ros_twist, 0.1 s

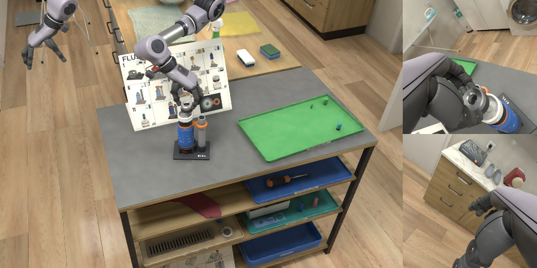R 705 -141 1159, 0 0 -100, 87 -50 0, 96, tips 15 -12 123, 26 105 124, 5 106 125, -16 106 122, -40 102 103. L 476 315 1076, 1 2 -100, 49 -87 -2, 34, tips 15 -23 124, 23 -72 125, 5 -71 125, -12 -43 56, -28 -40 50. Base. Camera 1226 1050 1916, -55 -48 -68, -66 75 0

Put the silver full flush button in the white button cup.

right_twist: {linear: {x: 0.000, y: 0.000, z: 0.000}, angular: {x: 0.00, y: 0.00, z: 0.00}}
right_gripper: {position: 0.096}
right_thumb: {thumb_x: 0.000, thumb_y: 0.000, thumb_z: 0.000}
right_index: {index_x: 0.000, index_y: 0.000, index_z: 0.000}
right_middle: {middle_x: 0.000, middle_y: 0.000, middle_z: 0.000}
right_ring: {ring_x: 0.000, ring_y: 0.000, ring_z: 0.000}
right_little: {little_x: 0.000, little_y: 0.000, little_z: 0.000}
left_twist: {linear: {x: 0.009, y: -0.007, z: -0.006}, angular: {x: 0.00, y: 0.00, z: 0.00}}
left_gripper: {position: 0.019}
left_thumb: {thumb_x: 0.000, thumb_y: -0.010, thumb_z: -0.005}
left_index: {index_x: 0.000, index_y: 0.000, index_z: 0.000}
left_middle: {middle_x: 0.000, middle_y: 0.000, middle_z: 0.000}
left_ring: {ring_x: 0.000, ring_y: 0.000, ring_z: 0.000}
left_little: {little_x: 0.000, little_y: 0.000, little_z: 0.000}
cmd_vel: {linear: {x: 0.000, y: 0.000}, angular: {z: 0.00}}
